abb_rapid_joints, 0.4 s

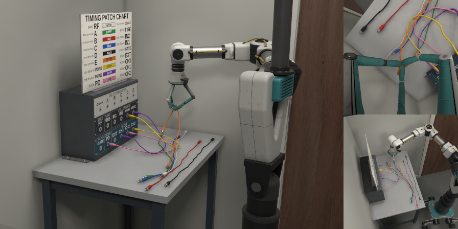R joints 106 62 -106 93 96 -86 1, 591 -445 127, 0 0 -100, 88 47 0, 0, tips 0 -5 166, 8 4 169, -2 5 167. Torso joints 368. Base. Camera -414 1269 656, 50 -83 -26, -85 -52 2
MoveAbsJ [106.4,62.3,-106.4,93.0,96.3,-86.4,1.4], vmax, fine, tool0;
g_MoveTo 0.0;
Set_thumb [0.0,-5.1,166.0];
Set_index [7.6,4.5,169.3];
Set_middle [-2.4,4.5,166.7];
Set_torso [368.0];
Set_base [0.0,0.0,0.0];

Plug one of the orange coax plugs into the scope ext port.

MoveAbsJ [107.0,61.9,-105.4,87.5,97.0,-88.5,4.4], vmax, fine, tool0;
Set_thumb [0.0,2.7,162.1];
Set_index [-4.3,-2.2,161.2];
Set_middle [4.7,-2.8,161.5];
Set_base [0.0,-0.1,0.0];
